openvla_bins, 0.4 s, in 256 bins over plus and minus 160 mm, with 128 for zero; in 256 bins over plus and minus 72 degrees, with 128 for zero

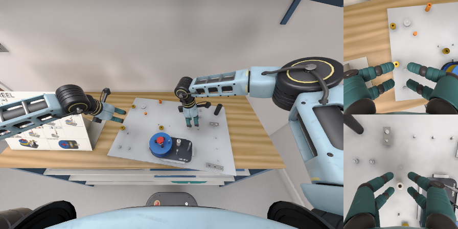R 115 36 602, 29 62 73, -10 78 -62, 27, tips 19 -22 131, 19 22 131, -19 22 131, -19 -22 131. L -264 9 550, 11 24 97, 97 20 -16, 21, tips 19 18 109, 19 -18 109, -19 -19 109, -19 19 109. Base. Head 0 52. Camera 582, 0 -62 -78

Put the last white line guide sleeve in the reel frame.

128 130 131 128 128 128 62 128 128 128 128 128 128 128 128 128 128 128 128 128 128 128 128 128 128 47 128 128 128 128 128 128 128 128 128 128 128 128 128 128 128 128 128
